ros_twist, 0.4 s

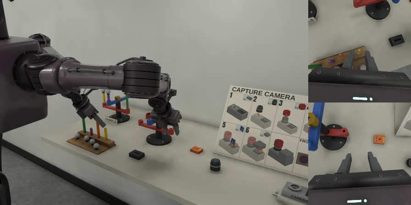R 525 -348 963, 52 9 -85, 16 -99 0, 42. L 415 -49 966, 52 -22 -82, -40 -92 0, 28. Base. Camera -416 -997 1483, 74 58 -33, 61 -79 -3

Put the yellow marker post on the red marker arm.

right_twist: {linear: {x: 0.000, y: 0.000, z: 0.000}, angular: {x: 0.00, y: 0.00, z: 0.00}}
right_gripper: {position: 0.042}
left_twist: {linear: {x: 0.032, y: -0.010, z: -0.106}, angular: {x: -0.02, y: -0.02, z: 0.00}}
left_gripper: {position: 0.028}
cmd_vel: {linear: {x: 0.000, y: 0.000}, angular: {z: 0.000}}
